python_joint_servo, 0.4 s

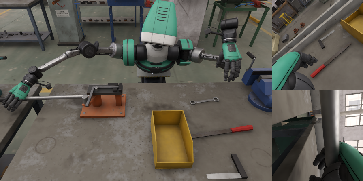R joints -25 128 -29 40 -114 -32 -134, 604 -818 46, 39 -65 -65, 92 28 28, 20, tips 15 30 124, 21 65 125, 4 65 125, -12 65 122, -27 68 109. L joints 121 46 -42 91 69 -115 32, 565 263 242, 1 0 -100, -100 -1 -1, 96, tips 15 12 123, 21 -106 124, 4 -106 125, -13 -107 122, -28 -104 102. Torso joints 75. Camera 1270 -164 707, -77 1 -64, 1 100 0
right.servo_j([-0.429, 2.226, -0.500, 0.695, -1.987, -0.566, -2.331])
right.gripper.move(0.020)
right.move_thumb(0.015, 0.030, 0.124)
right.move_index(0.021, 0.065, 0.125)
right.move_middle(0.004, 0.065, 0.125)
right.move_ring(-0.012, 0.065, 0.122)
right.move_little(-0.027, 0.068, 0.109)
left.servo_j([2.104, 0.797, -0.735, 1.587, 1.198, -2.013, 0.565])
left.gripper.move(0.096)
left.move_thumb(0.015, 0.012, 0.123)
left.move_index(0.021, -0.106, 0.124)
left.move_middle(0.004, -0.106, 0.125)
left.move_ring(-0.013, -0.107, 0.122)
left.move_little(-0.028, -0.104, 0.102)
torso.move(0.075)

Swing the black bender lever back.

right.servo_j([-0.482, 2.300, -0.524, 0.694, -1.995, -0.499, -2.229])
right.gripper.move(0.005)
right.move_thumb(0.016, 0.038, 0.123)
right.move_index(0.021, 0.064, 0.125)
right.move_little(-0.027, 0.067, 0.109)
